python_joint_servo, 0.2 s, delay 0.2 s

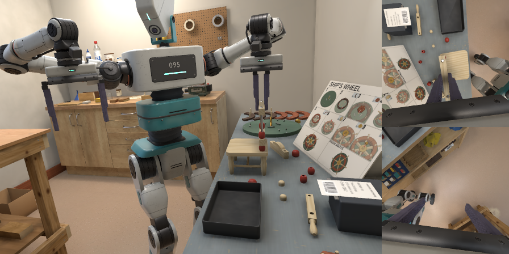R joints 27 106 -6 127 -65 98 -146, 284 -389 246, 0 0 -100, 0 -100 0, 128. L joints 117 34 -106 95 -68 88 13, 469 156 223, 0 0 -100, -70 -72 0, 17. Torso joints 364. Base. Camera 1086 -444 392, -86 45 -25, 48 87 -9
right.servo_j([0.475, 1.851, -0.101, 2.215, -1.135, 1.718, -2.546])
right.gripper.move(0.128)
left.servo_j([2.036, 0.595, -1.845, 1.654, -1.190, 1.536, 0.230])
left.gripper.move(0.017)
torso.move(0.364)
base.move(0.000, 0.000, 0.000)

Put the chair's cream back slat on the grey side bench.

right.servo_j([0.475, 1.852, -0.099, 2.216, -1.134, 1.719, -2.545])
left.servo_j([2.186, 0.658, -1.756, 1.670, -1.071, 1.725, 0.193])
left.gripper.move(0.000)
